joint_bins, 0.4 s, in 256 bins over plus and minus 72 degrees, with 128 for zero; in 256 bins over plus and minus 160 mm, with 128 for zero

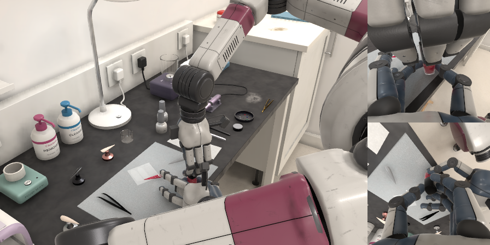R joints 113 10 56 100 -78 -57 -64, 489 -10 74, 0 0 -100, -83 56 0, 20, tips 0 -16 144, 23 12 145, 0 22 147, -23 13 145. L joints 77 34 53 117 -43 54 16, 483 -5 27, 68 -66 -31, -72 -68 -14, 20, tips 0 20 144, 23 -78 145, 0 -18 146, -23 -77 145. Torso joints 181. Camera 141 570 638, 46 -71 -54, -84 -54 0

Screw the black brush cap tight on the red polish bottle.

132 126 123 129 132 133 201 11 128 128 128 128 128 128 128 128 128 128 128 128 128 128 128 128 128 128 128 12 128 128 128 128 128 128 128 128 128 128 128 128 127
